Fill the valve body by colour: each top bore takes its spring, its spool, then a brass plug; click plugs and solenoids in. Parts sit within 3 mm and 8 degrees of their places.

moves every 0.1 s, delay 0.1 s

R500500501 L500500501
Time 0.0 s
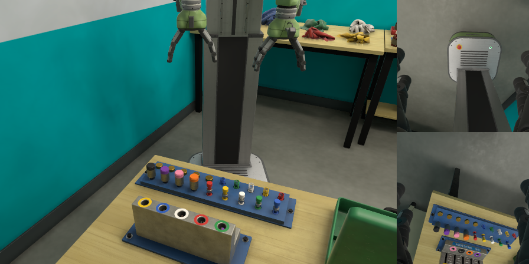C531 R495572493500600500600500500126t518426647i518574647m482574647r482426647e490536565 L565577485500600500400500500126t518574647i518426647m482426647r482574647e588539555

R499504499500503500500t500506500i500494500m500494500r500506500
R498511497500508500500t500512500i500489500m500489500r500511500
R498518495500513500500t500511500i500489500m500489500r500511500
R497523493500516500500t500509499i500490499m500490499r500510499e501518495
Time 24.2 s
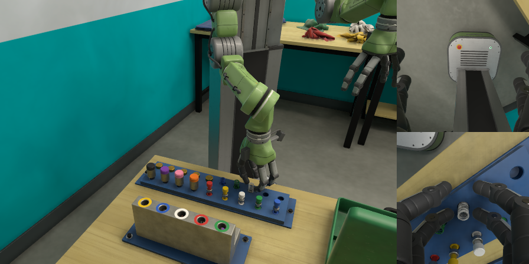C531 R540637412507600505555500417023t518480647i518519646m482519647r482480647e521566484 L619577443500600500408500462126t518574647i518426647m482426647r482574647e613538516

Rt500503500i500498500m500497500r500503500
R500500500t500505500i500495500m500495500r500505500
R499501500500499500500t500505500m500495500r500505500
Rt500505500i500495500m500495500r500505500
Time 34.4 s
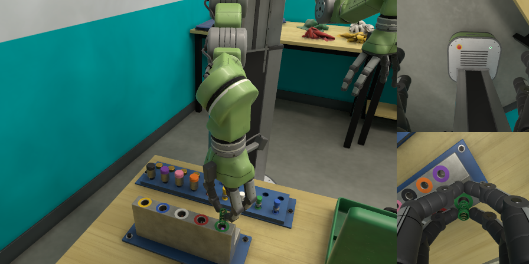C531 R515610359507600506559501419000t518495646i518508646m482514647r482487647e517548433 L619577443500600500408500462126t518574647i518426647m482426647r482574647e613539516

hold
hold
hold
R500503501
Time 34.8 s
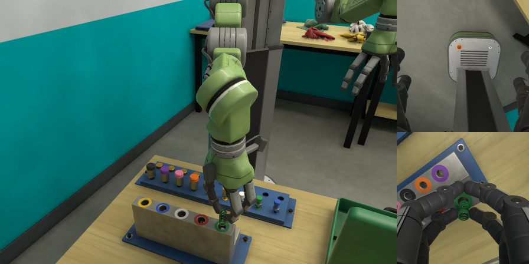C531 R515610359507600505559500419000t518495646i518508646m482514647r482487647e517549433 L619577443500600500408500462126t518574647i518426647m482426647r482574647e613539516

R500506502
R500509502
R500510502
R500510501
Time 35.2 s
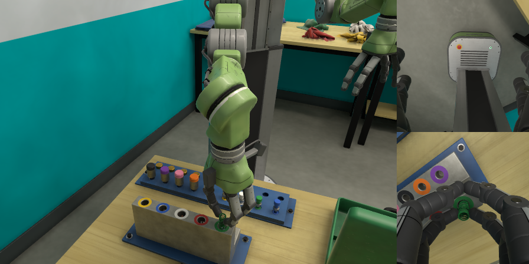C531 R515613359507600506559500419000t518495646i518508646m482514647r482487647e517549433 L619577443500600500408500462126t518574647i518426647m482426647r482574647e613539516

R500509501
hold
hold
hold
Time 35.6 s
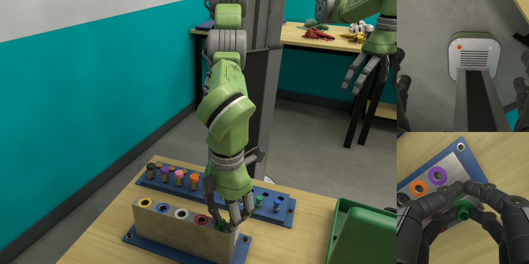C531 R515616359507600505559500419000t518495646i518508646m482514647r482487647e517550433 L619577443500600500408500462126t518574647i518426647m482426647r482574647e613539516

hold
Rt500501499i500498499m500495498r500505498
R500498501t500494500i500503500m500499499r500501499
Rt500487500i500510500m500504499r500495499
R500495502t500486501i500511501m500505500r500494500
R501486506t500491501m500505500r500494500
R502479513t500497500m500503500
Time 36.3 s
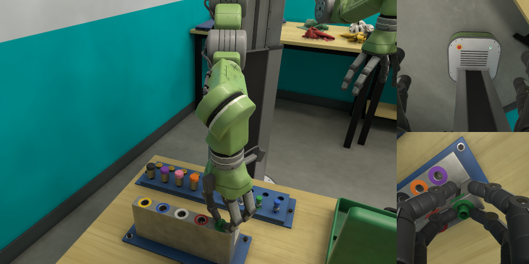C531 R515615359507600505559500419016t518484647i518515646m482517646r482484647e517550433 L619577443500600500408500462126t518574647i518426647m482426647r482574647e613539516

R503487531r500499500
R505501549500501500500
R506509558500502500500
R505509559
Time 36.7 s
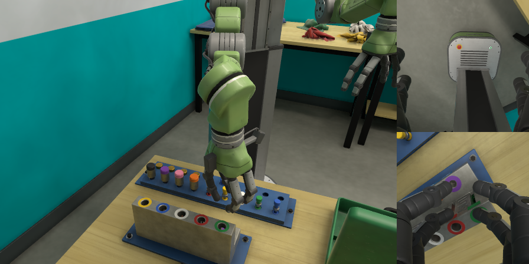C531 R516611371507600505558499419022t518481647i518519647m482520646r482480647e518555445 L619577443500600500408500462126t518574647i518426647m482426647r482574647e613539516

R505510559501501500500
R505511559
R506511559501502500500
R506512558
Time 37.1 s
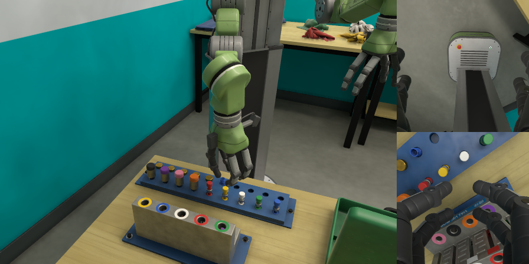C531 R518615395507600504557499418022t518481647i518519647m482520646r482481647e520562468 L619577443500600500408500462126t518574647i518426647m482426647r482574647e613539516

R505519553501501500500
R504528546501501500500
R502538530
R501542513
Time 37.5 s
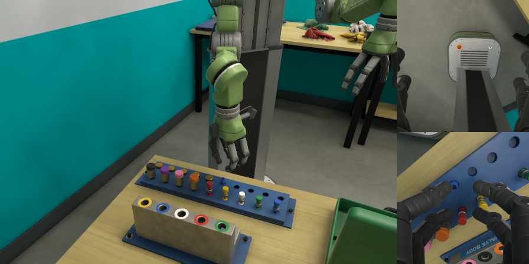C531 R520623416507600504555500417022t518481647i518519647m482520646r482481647e522564490 L619577443500600500408500462126t518574647i518426647m482426647r482574647e613539516

R500536503
R500525500
R500512500
R500504501
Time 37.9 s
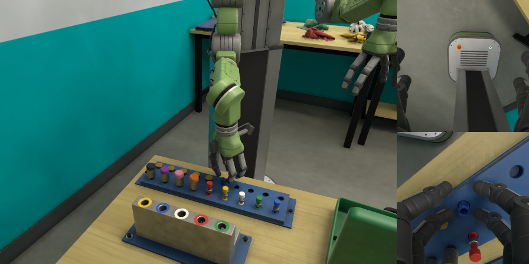C531 R521638420507600505555500416023t518481647i518519647m482520646r482481647e522565493 L619577443500600500408500462126t518574647i518426647m482426647r482574647e613539516

hold
R500499501
Rt500503500i500497500m500498500r500503500
R500500500500499500500t500505500i500494500m500495500r500505500
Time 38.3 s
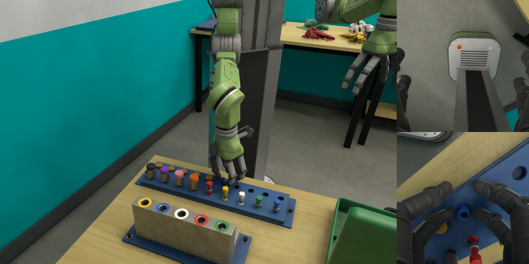C531 R521639420507600505555500416023t518481647i518519647m482520646r482481647e522566493 L619577443500600500408500462126t518574647i518426647m482426647r482574647e613539516

Rt500505500r500505500
R500500501500499500500t500505500i500494500m500495500r500506500
R500500501500499500500t500505500i500494500m500495500r500506500
R500499501500498500500t500505500i500494500m500495500r500503500
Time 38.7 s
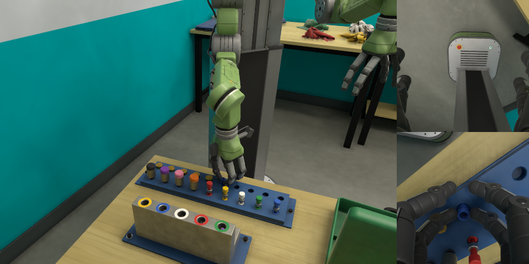C531 R521639420507600505556500417011t518487647i518514647m482515647r482486647e522566492 L619577443500600500408500462126t518574647i518426647m482426647r482574647e613539516

Rt500505500i500494500m500500499r500500499
R500500501500499500500t500505500i500494499m500500499
R500500501500499500500t500503500i500498499m500498499r500503499
Rt500503498i500494497m500492498r500509497
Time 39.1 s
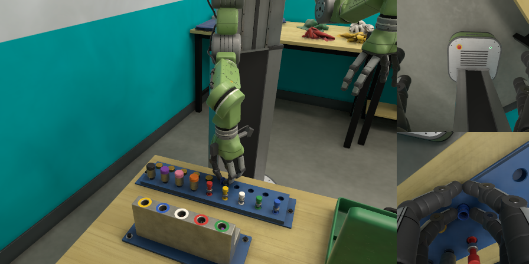C531 R521639420507600505558500418000t518493647i518507647m482515647r482486647e522566492 L619577443500600500408500462126t518574647i518426647m482426647r482574647e613539516

R499499501500499500500t500502498i500495497
Rr500507498
R500498501i500496498
R500496501t500502499
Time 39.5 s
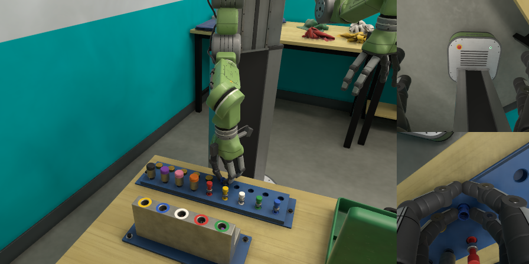C531 R520639420507600505559500419000t518493646i518506646m482514647r482487647e522566492 L619577443500600500408500462126t518574647i518426647m482426647r482574647e613539516

R500493501
R500484501
R500474500
R496462496
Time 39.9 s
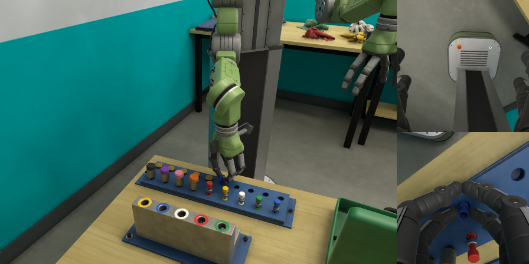C531 R520637420507600505559500419000t518493646i518506646m482514647r482487647e522565493 L619577443500600500408500462126t518574647i518426647m482426647r482574647e613539516

R491456489
R483461478
R475471467
R469481461
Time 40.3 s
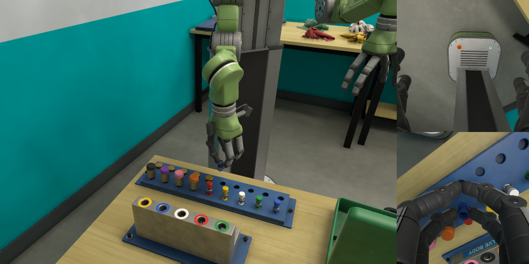C531 R517619415507600505559500419000t518493646i518506646m482514647r482487647e522563488 L619577443500600500408500462126t518574647i518426647m482426647r482574647e613539516

R467487458
R466489458
R466488458
R467488459
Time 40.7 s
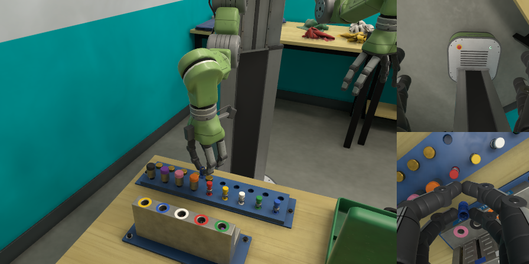C531 R503613398508600506559500419000t518493646i518506646m482514647r482487647e518561468 L619577443500600500408500462126t518574647i518426647m482426647r482574647e613539516

R468488459
R468489460
R470491462
R478500473
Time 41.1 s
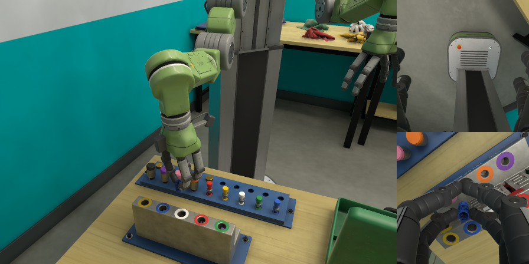C531 R491609383508600506559500419000t518493646i518506646m482514647r482487647e510555449 L619577443500600500408500462126t518574647i518426647m482426647r482574647e613539516

R488509486
R496509496
hold
hold
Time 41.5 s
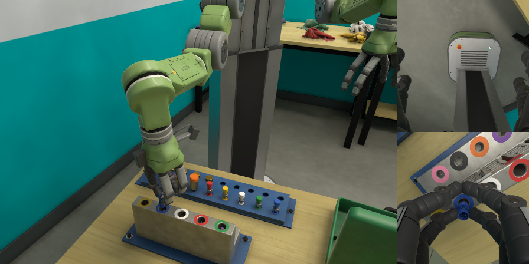C531 R483611372508599506559501419000t518493646i518506646m482514647r482487647e506552441 L619577443500600500408500462126t518574647i518426647m482426647r482574647e613539516

hold
hold
R500502501
R500505501
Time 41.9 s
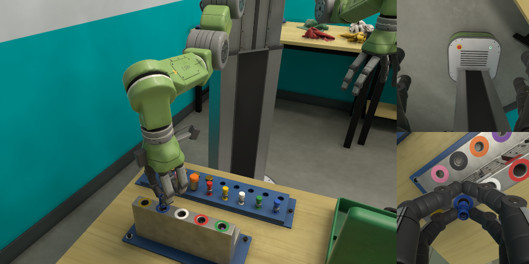C531 R483611372507600506559500419000t518493646i518506646m482514647r482487647e506552441 L619577443500600500408500462126t518574647i518426647m482426647r482574647e613539516

R500510501
R501513501
R501509501
hold
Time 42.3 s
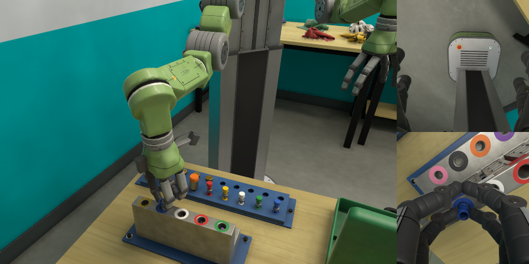C531 R483614372507600506559500419000t518493646i518506646m482514647r482487647e506553441 L619577443500600500408500462126t518574647i518426647m482426647r482574647e613539516

hold
R501499502
hold
Rt500498500i500501499m500497498r500504498
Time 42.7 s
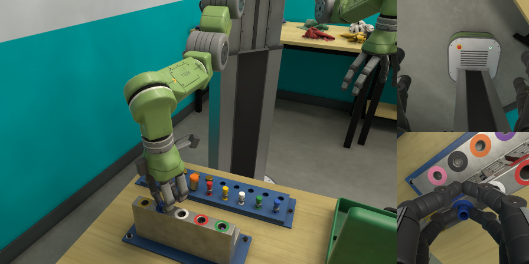C531 R483616372507600506559500419000t518493646i518506646m482514647r482487647e506553441 L619577443500600500408500462126t518574647i518426647m482426647r482574647e613539516

R500498501t500492500i500508500m500502499r500498499
R500497501t500488501i500513501m500506500r500494500
R501495501i500512501m500506500r500493500
R505486502i500508501
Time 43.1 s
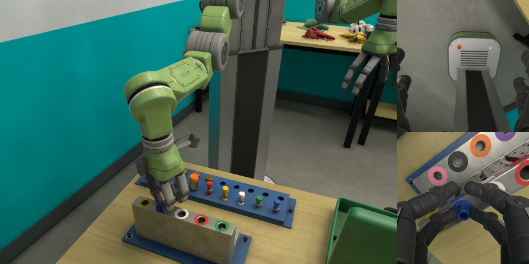C531 R483616372507600506559500419011t518486646i518512646m482516646r482485647e506553441 L619577443500600500408500462126t518574647i518426647m482426647r482574647e613539516

R511478504t500498500m500502500
R528485509r500499500
R545497514500501500500
R554504517
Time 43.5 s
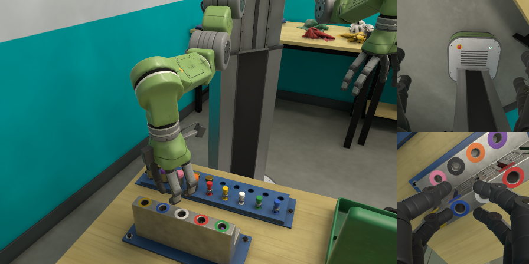C531 R488610373507600505559500419023t518480647i518520647m482520646r482480647e508553443 L619577443500600500408500462126t518574647i518426647m482426647r482574647e613539516

R556505516
R555506516500501499500
R554506516
R554506516500501499500
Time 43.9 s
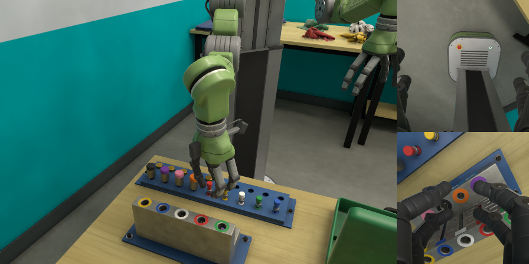C531 R511612380507600505558500418024t518480647i518520647m482520646r482480647e517558452 L619577443500600500408500462126t518574647i518426647m482426647r482574647e613539516

R554506516500501500500
R555506516500501500500
R554506516500501499500
R552511516
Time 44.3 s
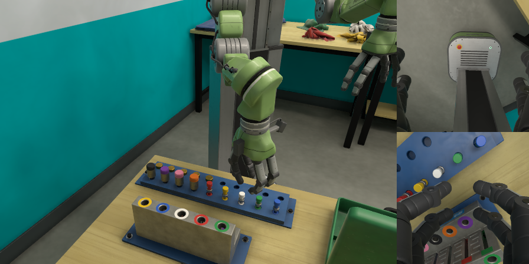C531 R534615386506600505556500417024t518480647i518520647m482520646r482480647e523561459 L619577443500600500408500462126t518574647i518426647m482426647r482574647e613539516

R546518514500501499500
R530529509
R513537504
R503534501
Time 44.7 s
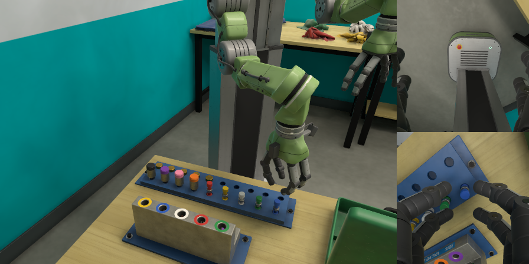C531 R552622391506600505555501417024t518480647i518520647m482520646r482480647e527563462 L619577443500600500408500462126t518574647i518426647m482426647r482574647e613539516

R500524500
R499512500
R499504501
hold
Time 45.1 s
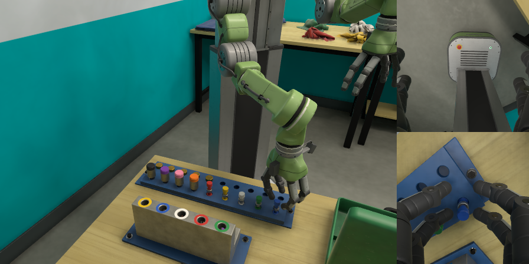C531 R553633391507600505555501417024t518480647i518520647m482520646r482480647e527565462 L619577443500600500408500462126t518574647i518426647m482426647r482574647e613539516

R499499501
hold
hold
R499500500
hold
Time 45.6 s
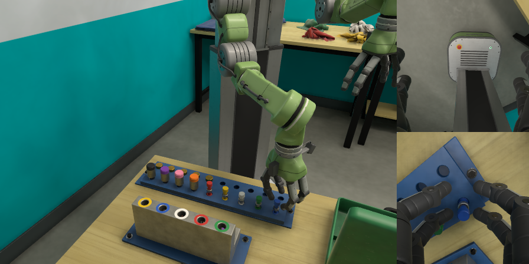C531 R553633391507600505555500417024t518480647i518520647m482520646r482480647e527565462 L619577443500600500408500462126t518574647i518426647m482426647r482574647e613539516

hold
hold
Rt500505500i500495500m500495500r500505500
R500500501500499500500
Rt500505500i500495500m500495500r500506500
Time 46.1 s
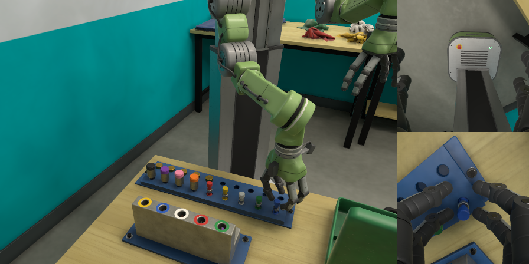C531 R553634391507600505555500417022t518481647i518519647m482519647r482480647e527565462 L619577443500600500408500462126t518574647i518426647m482426647r482574647e613539516

R500500500500499500500t500505500i500495500m500495500r500506500
R500499500500499500500t500505500i500495500m500495500r500506500
R499499501500498500500t500505500i500495500m500499500r500501500
Rt500505500i500495500m500500499r500500499
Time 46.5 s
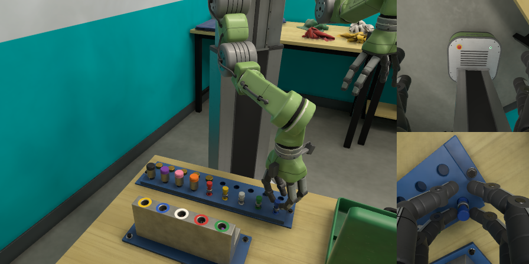C531 R553634391507600505557500418007t518489647i518512647m482515647r482486648e527565462 L619577443500600500408500462126t518574647i518426647m482426647r482574647e613539516

R500500501500499500500t500505500i500495500m500500499
R500500501500499500500t500505500i500494500
Rt500502499i500497498m500495499r500506498
R500499501500499500500t500505497i500491495m500489496r500512496
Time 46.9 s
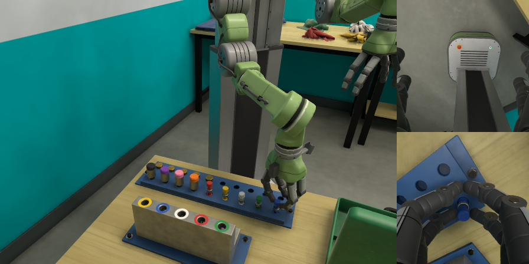C531 R553634391507600505558500419000t518494647i518507647m482515647r482485647e527565462 L619577443500600500408500462126t518574647i518426647m482426647r482574647e613539516

R500498501t500502498i500496497m500494498r500507498
R500496501
R500493501
R500484501
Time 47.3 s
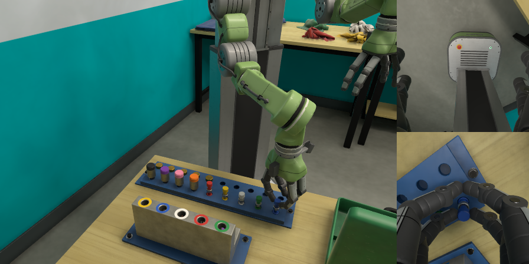C531 R553633391507600506559500419000t518494646i518507646m482515646r482487647e527565462 L619577443500600500408500462126t518574647i518426647m482426647r482574647e613539516

R498474501
R491463498
R482458496
R469464492500500500500
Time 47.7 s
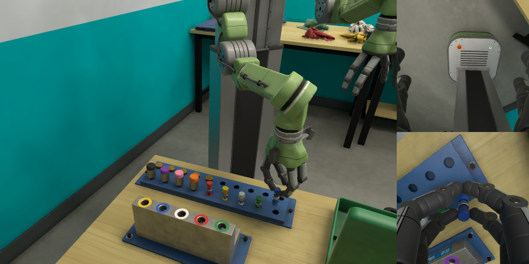C531 R551621391507600505559500419000t518494646i518507646m482515646r482487647e527564462 L619577443500600500408500462126t518574647i518426647m482426647r482574647e613539516

R458475489
R451484487
R449488486
R448490486
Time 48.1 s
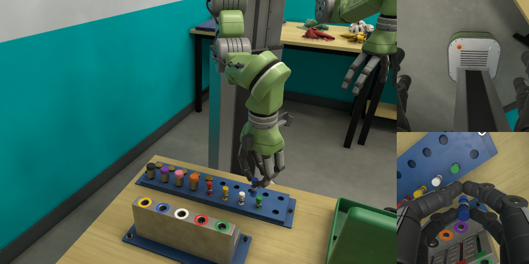C531 R533611386508600505559499419000t518494646i518507646m482515646r482487647e524561459 L619577443500600500408500462126t518574647i518426647m482426647r482574647e613539516

R449489487
R449489487
R449489487
R449489487
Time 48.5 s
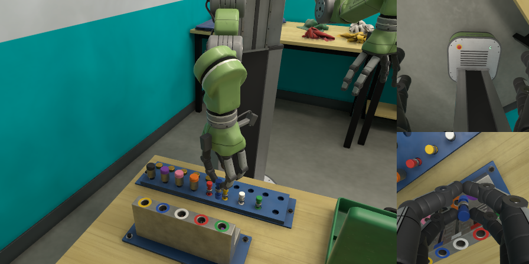C531 R514608381508600505559500419000t518494646i518507646m482515646r482487647e518558453 L619577443500600500408500462126t518574647i518426647m482426647r482574647e613539516

R450489487
R450489486
R453491488
R467501492
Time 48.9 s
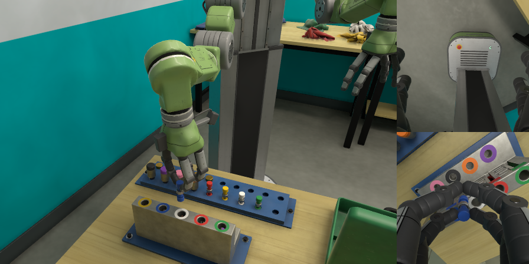C531 R490603374508600505559500419000t518494646i518507646m482515646r482487647e510553444 L619577443500600500408500462126t518574647i518426647m482426647r482574647e613539516

R482509496
R493508499
hold
hold
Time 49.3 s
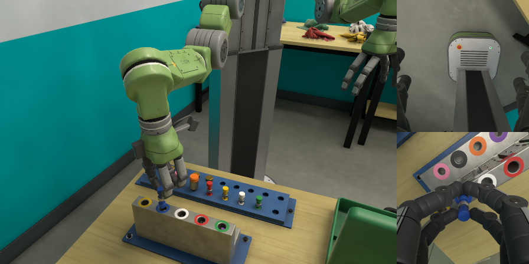C531 R483606372508600506559500419000t518494646i518507646m482515646r482487647e505551440 L619577443500600500408500462126t518574647i518426647m482426647r482574647e613539516

hold
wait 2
R501500502
R502499502
hold
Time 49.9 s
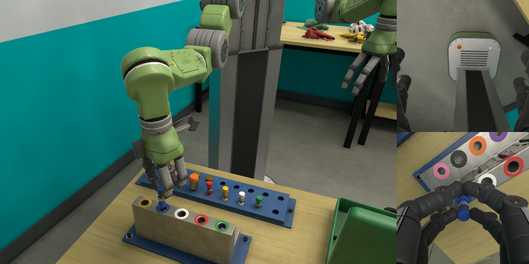C531 R483606372507600505559500419000t518494646i518507646m482515646r482487647e506551441 L619577443500600500408500462126t518574647i518426647m482426647r482574647e613539516

hold
hold
R500502501
R499505501
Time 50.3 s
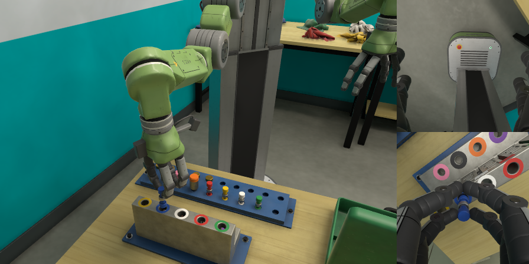C531 R483606372507600505559500419000t518494646i518507646m482515646r482487647e506551441 L619577443500600500408500462126t518574647i518426647m482426647r482574647e613539516

R500509501
R500512502
R501514502
R500514501
